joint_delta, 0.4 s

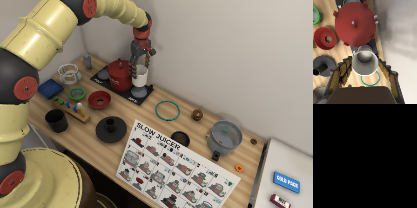R joints 4 37 24 66 0 54 -73, 742 -48 184, 0 0 -100, 93 -36 -1, 83. Torso joints 252. Base. Camera 8 -369 904, 61 17 -78, 37 -92 9

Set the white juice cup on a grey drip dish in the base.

R500530519496500452500492 B500500500
